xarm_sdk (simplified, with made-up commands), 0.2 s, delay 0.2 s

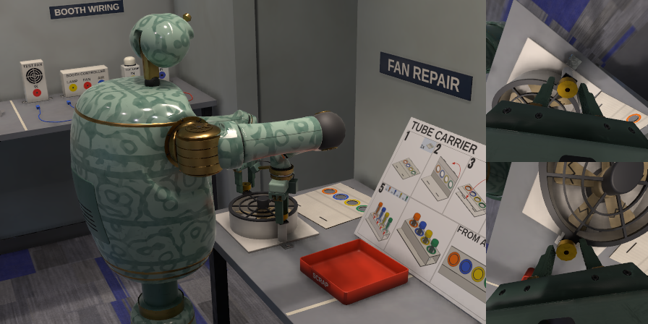R 386 -19 88, 0 1 -100, 74 67 0, 47. L 405 225 90, 1 0 -100, 95 32 1, 47. Base. Camera -536 -1469 911, 45 82 -36, 87 -50 -4
right.set_servo_cartesian([385.7, -19.2, 88.3, 179.9, -0.4, 132.4])
right.set_gripper_position(365)
left.set_servo_cartesian([404.7, 225.4, 89.5, 179.7, -0.1, 108.6])
left.set_gripper_position(362)
base.move(0.0, 0.0, 0.0)

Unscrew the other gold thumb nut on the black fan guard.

right.set_servo_cartesian([385.6, -19.4, 88.3, 180.3, -0.5, 79.5])
left.set_servo_cartesian([405.0, 225.9, 89.5, 179.8, -0.3, 55.7])
base.move(0.2, 0.1, 0.0)
